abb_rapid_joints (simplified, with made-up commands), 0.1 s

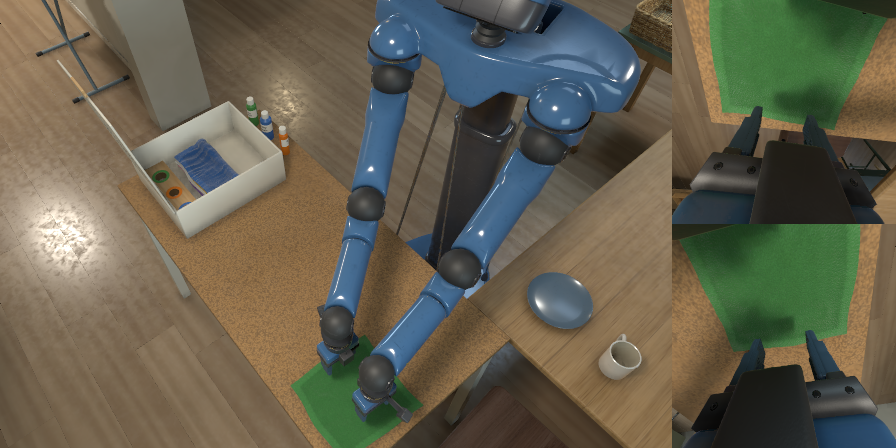R joints -23 60 31 0 -91 -49, 680 37 92, 0 0 -100, 95 -31 0, 60. L joints -4 58 36 0 -94 -104, 724 174 93, 0 0 -100, -95 30 0, 60. Torso joints 612. Base. Camera 1091 370 1408, -47 -37 -81, -60 80 -2
T_ROB_R: MoveAbsJ [-22.9,60.2,30.7,-0.1,-90.8,-49.3], v10, fine, tool0;
T_ROB_R: g_MoveTo 59.8;
T_ROB_L: MoveAbsJ [-3.6,57.6,36.1,0.1,-93.6,-104.0], v10, fine, tool0;
T_ROB_L: g_MoveTo 59.8;
Set_torso [612.0];
Set_base [0.0,0.0,0.0];

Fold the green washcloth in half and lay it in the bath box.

T_ROB_R: MoveAbsJ [-22.9,59.7,32.3,-0.1,-91.9,-49.2], v200, fine, tool0;
T_ROB_L: MoveAbsJ [-3.7,57.2,37.4,0.1,-94.5,-104.0], v200, fine, tool0;
Set_torso [588.5];
